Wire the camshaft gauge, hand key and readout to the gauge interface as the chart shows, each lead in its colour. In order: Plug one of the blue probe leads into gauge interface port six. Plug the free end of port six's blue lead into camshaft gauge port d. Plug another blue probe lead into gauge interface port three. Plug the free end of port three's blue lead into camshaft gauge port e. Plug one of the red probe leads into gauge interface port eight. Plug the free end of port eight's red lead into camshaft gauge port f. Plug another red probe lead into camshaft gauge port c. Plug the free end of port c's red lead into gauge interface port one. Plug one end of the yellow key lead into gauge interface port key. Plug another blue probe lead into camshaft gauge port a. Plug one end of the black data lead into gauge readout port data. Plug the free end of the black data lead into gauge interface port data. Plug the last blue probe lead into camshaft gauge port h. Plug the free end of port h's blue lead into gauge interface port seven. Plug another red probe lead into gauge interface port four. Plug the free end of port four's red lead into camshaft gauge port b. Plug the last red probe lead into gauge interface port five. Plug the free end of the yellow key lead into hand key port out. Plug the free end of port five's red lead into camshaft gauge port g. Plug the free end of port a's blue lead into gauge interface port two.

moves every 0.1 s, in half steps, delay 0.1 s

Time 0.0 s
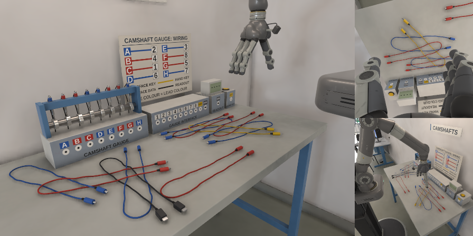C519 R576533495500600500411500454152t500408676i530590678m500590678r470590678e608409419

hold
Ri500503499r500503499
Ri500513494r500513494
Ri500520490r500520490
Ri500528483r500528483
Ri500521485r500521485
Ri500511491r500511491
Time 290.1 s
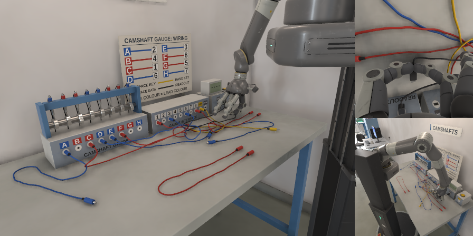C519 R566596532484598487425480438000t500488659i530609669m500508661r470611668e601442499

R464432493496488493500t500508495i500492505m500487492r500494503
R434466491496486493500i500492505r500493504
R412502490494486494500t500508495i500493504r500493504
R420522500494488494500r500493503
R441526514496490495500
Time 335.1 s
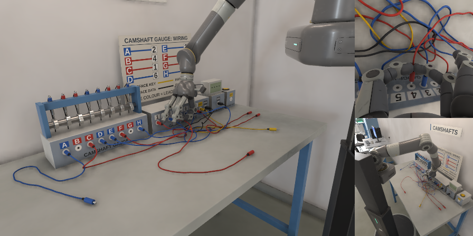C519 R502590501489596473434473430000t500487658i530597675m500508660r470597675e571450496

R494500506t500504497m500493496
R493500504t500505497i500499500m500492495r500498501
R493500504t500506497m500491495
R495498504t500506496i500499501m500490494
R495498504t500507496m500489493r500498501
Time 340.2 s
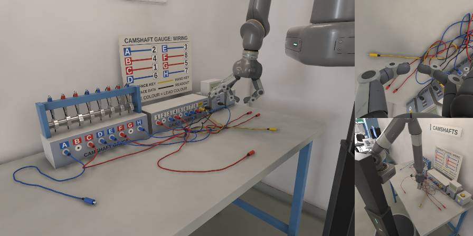C519 R565567486489599504402488517015t500480658i530625657m500517660r470624657e586401470

R600482483496544493500
R602482482495544491500
R600482483495544491500
R600484485494542494500
R595488487494538496500
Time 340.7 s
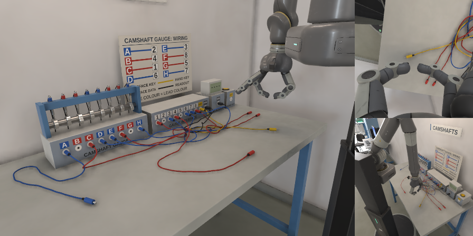C519 R590562482496600504416495553015t500480658i530625657m500517660r470624657e599395464

R588490485494530496500
R567494486497518497500
R545498489499508498500
R523500494499504498500
hold
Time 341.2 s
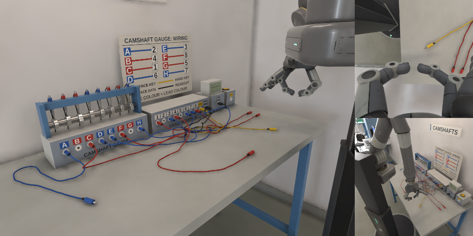C519 R614559477499600500434499575015t500480658i530625657m500517660r470624657e613393459

hold
hold
hold
B501500506
B502500517
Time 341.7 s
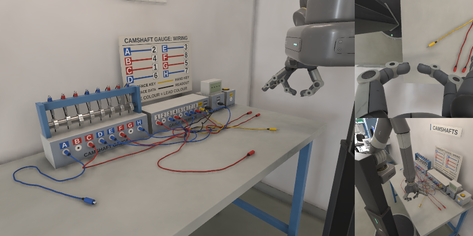C519 R615559477500600500434500575015t500480658i530625657m500517660r470624657e613393460

B504500529
B506500539
B507500549
R497500499 B508500558
B509501566
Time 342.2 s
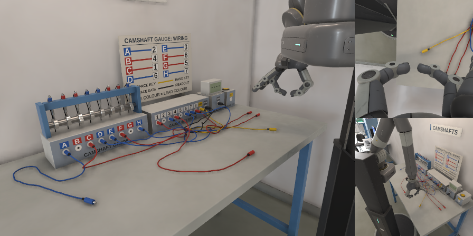C519 R603559478500600500426500567015t500480658i530625657m500517660r470624657e604393460

B510501571
R500500500500498500500 B511501574
R500500500 B511501576
B511501577
B511501576
